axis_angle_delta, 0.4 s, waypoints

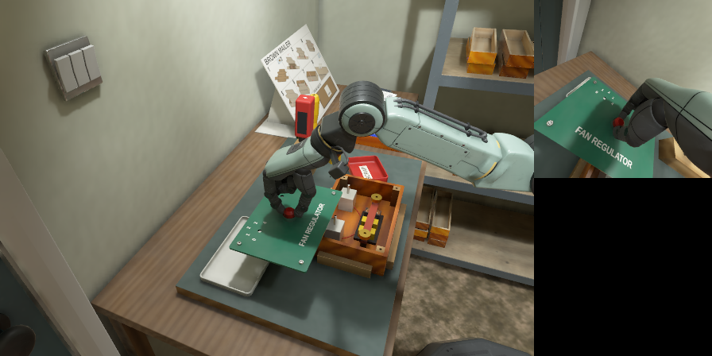R 220 572 147, 0 -1 -100, 47 88 -1, 8, tips 20 36 148, 21 73 150, 8 54 76, -14 52 67. Base. Camera -342 648 649, 80 -5 -60, -10 -99 -6

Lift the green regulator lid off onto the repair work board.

position: -2.1 9.3 -1.0; rotation: 1.00 -0.05 0.03 0.5; gripper: 0.0; thumb: 0.2 2.0 -0.6; index: 0.4 -1.9 -0.7; middle: 0.0 0.0 0.0; ring: 0.0 -0.1 0.1
base: 0.0 0.0 0.0
